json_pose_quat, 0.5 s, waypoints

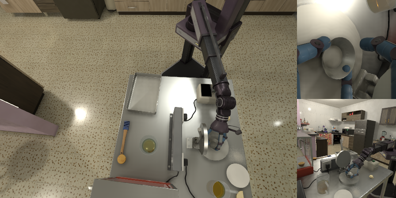R 642 712 55, 59 49 -64, 80 -46 39, 50, tips 0 -34 147, 26 15 146, -30 18 147. Camera 969 620 922, -23 -39 -89, -78 63 -7
{"arm": {"position": [0.642, 0.712, 0.055], "rotation": [0.036, -0.742, -0.520, -0.423], "gripper": 0.050, "thumb": [0.000, -0.034, 0.147], "index": [0.026, 0.015, 0.146], "middle": [-0.030, 0.018, 0.147]}}

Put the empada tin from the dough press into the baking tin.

{"arm": {"position": [0.642, 0.712, 0.087], "gripper": 0.036, "thumb": [0.000, -0.031, 0.146], "middle": [-0.026, 0.014, 0.146]}}
